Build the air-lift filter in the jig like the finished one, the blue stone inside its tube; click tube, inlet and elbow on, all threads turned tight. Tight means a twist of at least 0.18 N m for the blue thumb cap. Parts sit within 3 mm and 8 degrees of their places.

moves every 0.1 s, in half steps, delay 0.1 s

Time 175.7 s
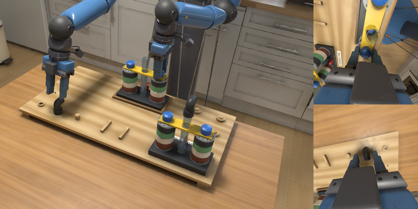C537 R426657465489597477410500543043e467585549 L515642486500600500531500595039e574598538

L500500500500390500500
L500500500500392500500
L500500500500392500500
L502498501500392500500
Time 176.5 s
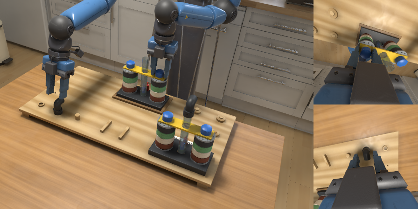C537 R426657465489597477410500543043e467585549 L515642487500600500403500523039e574598538

L500500500500390500500
L500500500499392502500
L499498502499392502500
L499498502500392500500
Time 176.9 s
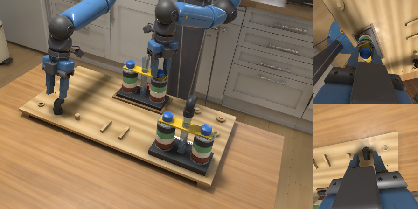C537 R426657465489597477410500543043e467585549 L515643486500600500418500443039e574598538

L500500500500392500500
L500500500500392500500
L502500501500398500487
L500500500500430500500
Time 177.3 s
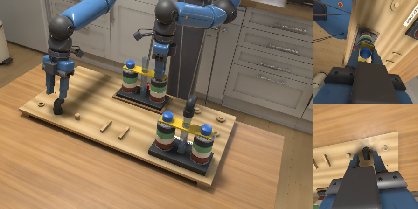C537 R426657465489597477410500543043e467585549 L515642487500600500485500401039e575598538

L500500500500466500500
L500498500500486500500
hold
hold
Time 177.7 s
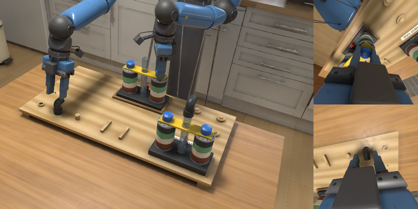C537 R426657465489597477410500543043e467585549 L515643487500600500511500401031e574598538

L500498500500502500494
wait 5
L500496500
hold
hold
L500496500500544500500
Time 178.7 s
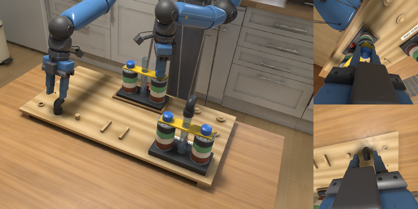C537 R426657465489597477410500543043e467585549 L515643487500600500510500400031e575598538

L500496500500590500500
L500496500500604500500
L500496500500604500500
L500496500500606500500
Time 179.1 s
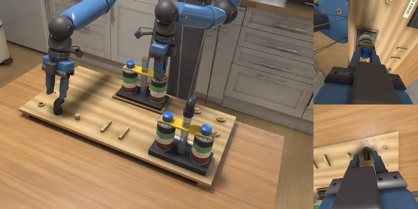C537 R426657465489597477410500543043e467585549 L515643487500600500449500414031e575598538

L500496500500606500500
L500496500500606500500
L500496500500606500500
L500496500500606500500
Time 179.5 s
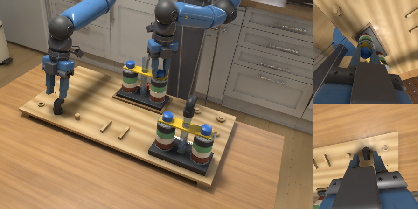C537 R426657465489597477410500543043e467585549 L515643487500600500403500477031e574598538

L500496500500606500500
L500496500500606500500
L502496501500606500500
L502496501500606500500
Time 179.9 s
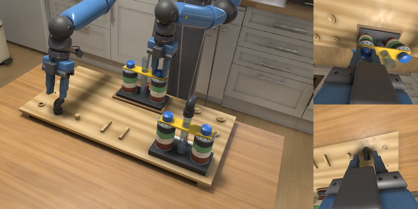C537 R426657465489597477410500543043e467585549 L515643487500600500416500555031e574598538

L502496501500604500500
L502496501500606500500
L502496501500608500500
L502496501500608500500
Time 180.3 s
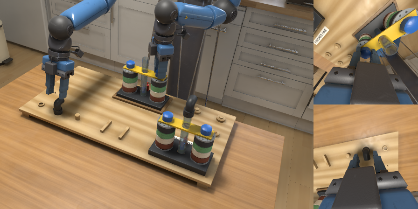C537 R426657465489597477410500543043e467585549 L515643487500600500481500598032e575598538

L500498500500600500500
L500498500500564500500
hold
hold
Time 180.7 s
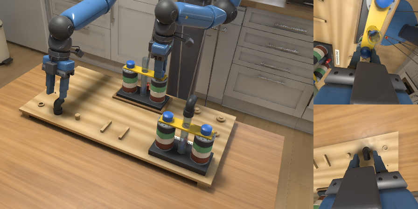C537 R426657465489597477410500543043e467585549 L515643487500600500536500593031e574598538

hold
R500522500
R500546500500502500500
R500552500
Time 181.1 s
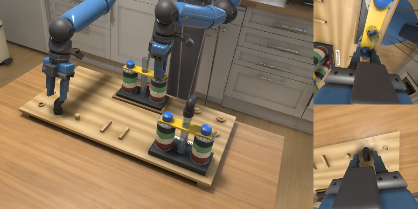C537 R426661465489597477410500543043e467585549 L515643487500600500537500593031e574598538

R502544501500502500500
R501524502
hold
hold
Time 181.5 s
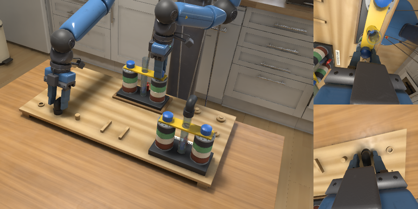C537 R426668465488597477410500544043e465583546 L515643487500600500537500593031e574598538

R500500500500500500474 L500498500500502500510
R500500500
hold
hold
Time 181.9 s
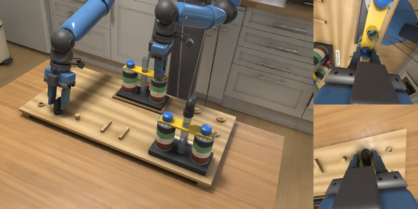C537 R426668465488597477410500544038e465583546 L515643487500600500537500593031e574598538

hold
hold
hold
R500498500500500500492
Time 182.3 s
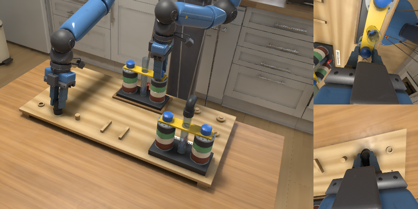C537 R426668465488597477410500544024e465583546 L515642487500600500537500593041e574598538

R502494501 L502496501
R504470501 L502480501
R512442503 L504466499499498502500
R534424514 L514468496501492504500
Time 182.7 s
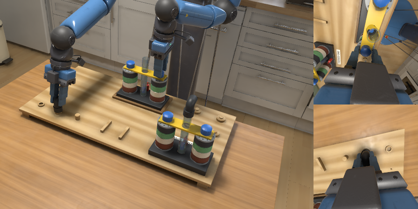C537 R427664465488597477410500544024e466584547 L515639486500600500537500593041e574598538

R558418524 L525480491504484509500
R575424529 L538488484504474514500
R585432532 L547490480504468516500
R588440533500498500500 L550492477503468518500
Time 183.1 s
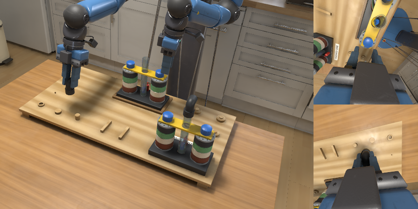C537 R440647470488597477410500544024e474591558 L521635484491600502523500597041e577598539

R590444534 L549496474503468519500
R592448534 L549500474501466519500
R594452537 L549502472499466518500
R596454537501498498500 L551504473497468518500
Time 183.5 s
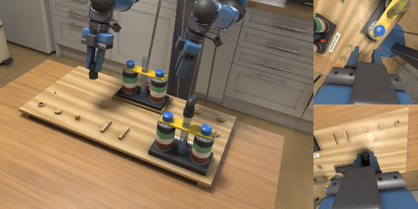C537 R460635478488596476410499543024e482595567 L532635478476597500497500600041e584599544

R596454537 L551506473497468518500
R598456536 L552506471497466518500
R598460536 L552506469495466517500
R598462536 L552508469493468517500
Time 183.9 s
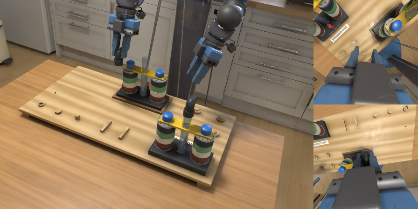C537 R481625486489596476410500543024e487597574 L544636472464593490472499596041e587599551

R596468537502498499500 L552510471491468516500
R577486530 L544508475492472512500
R555502519 L532506482495480509500
R530506511 L516502488496490505500
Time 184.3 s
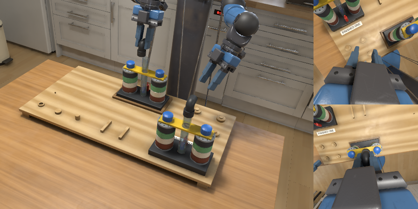C537 R499620493489597477409500542024e491598577 L554638466457587477452500588041e587598558

hold
L500500500
hold
R500500500
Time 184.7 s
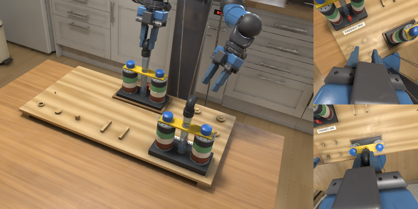C537 R501620494489597477409500542024e491598578 L556638464457586475449500586041e587598559

hold
hold
R502500501
hold
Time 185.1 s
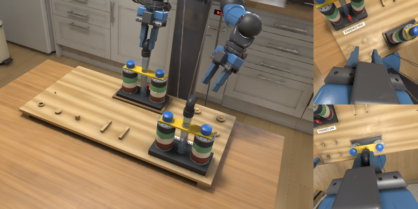C537 R501620494489597477409500542024e491598578 L556638465457586475450500586041e587598559

hold
hold
R500504500
R501510498
R501514498
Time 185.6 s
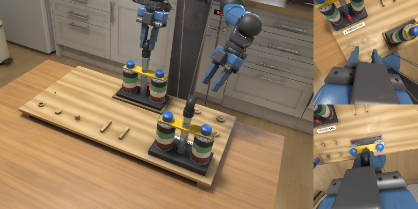C537 R502621494489597477409500542024e491598578 L556638465457587475450500586041e587598559

R500512500
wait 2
R500500500
hold
R500502500
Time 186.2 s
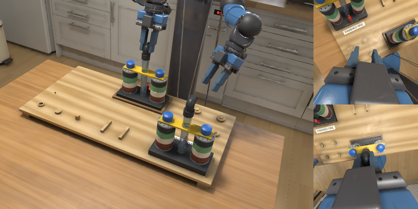C537 R502623494489597477409500542024e491598579 L556638465457587475450500586041e587598559

R500512500
R500526500
R500532500502500499500
R501534498
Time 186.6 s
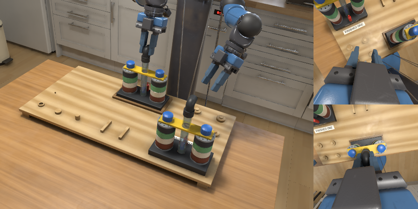C537 R502626494489597477409500542024e491598580 L556638465457586475450500586041e587598559

R499536498
hold
L498504493
hold
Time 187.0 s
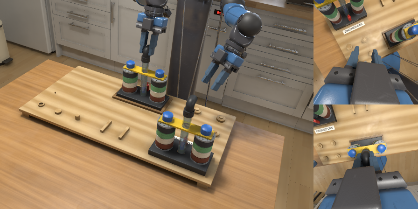C537 R502626494489597476409500542024e491598579 L556638466457586474450500586041e587598559

R498532499
R500516500502498499500
R499500502502498501500
R499496502
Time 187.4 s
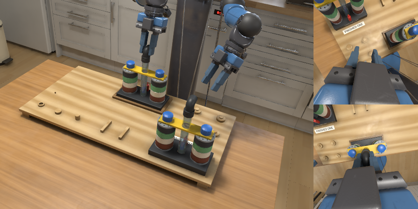C537 R502626494489597476409500542024e491598580 L556638465457586475450500586041e587598559

R499494502500500500500
hold
hold
R502494501500500500511
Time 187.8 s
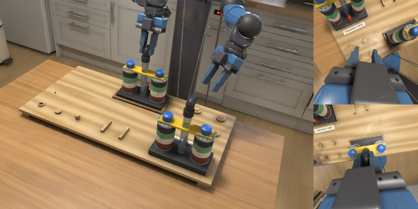C537 R502626494489597476409500542024e491598580 L556638465457587475450500586041e587598559

hold
hold
hold
hold
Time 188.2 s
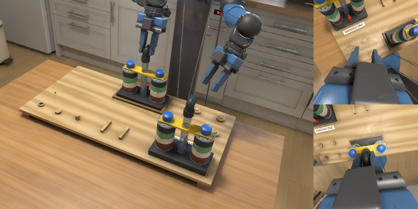C537 R502625494489597476409500542034e491598580 L555638464457587475450500586041e587598559

hold
R498498499
R498474499
R498450499
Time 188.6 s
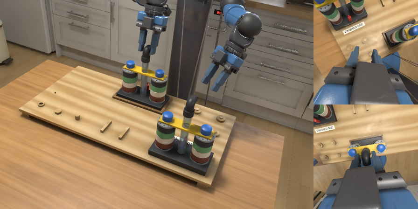C537 R502624494489597477409500542035e491598580 L556638465457586475450500586041e587598559

R488448505498494501500
R470462512495486503500
R440486523493480504500
R414510532491474504500
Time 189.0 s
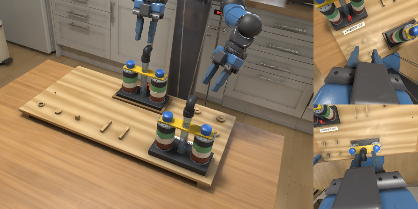C537 R497614495490596473406500535035e491598578 L556638465457586475450500586041e587598559

R404524538489472503500
R404528538489474503500
R407532536489476503500
R409536535489476503500
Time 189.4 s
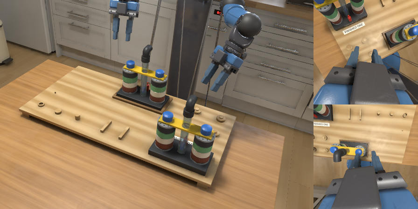C537 R476619503495593464401500515035e488599594 L555638465457587475450500586041e587598559

R409538535489476501500
R409540535489476501500
R410544533489476501500
R417548531489476501500
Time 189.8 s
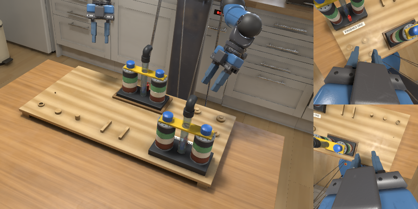C537 R458627510501590457400501499035e493598603 L556638465457586475450500586041e587598559

R437548524492480500500
R460544516494484500500
R481526507
R495508503
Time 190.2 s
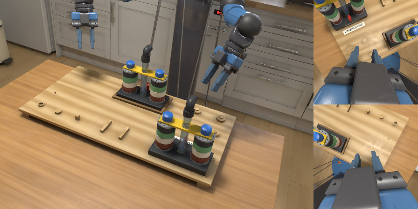C537 R444638516509587451402500482035e495598600 L555638465457587475450500586041e587598559

R500500500500500500500
hold
hold
hold
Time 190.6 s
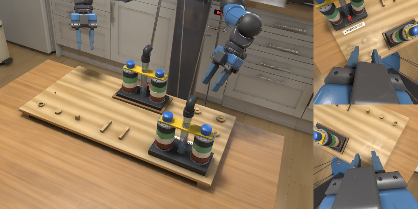C537 R444638516509586451402500482035e495598600 L556638465457586475450500586041e587598559

hold
hold
hold
hold
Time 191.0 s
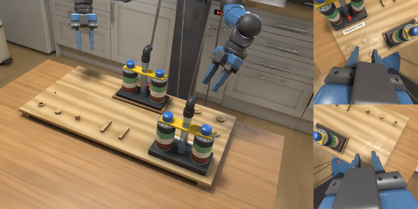C537 R444638516509587451402500482035e495598600 L556638465457587475450500586041e587598559

hold
hold
hold
hold
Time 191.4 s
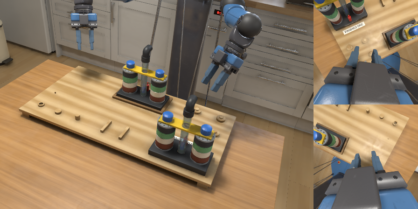C537 R444638516509587451402500482035e495598600 L556638465457587475450500586041e587598559

done
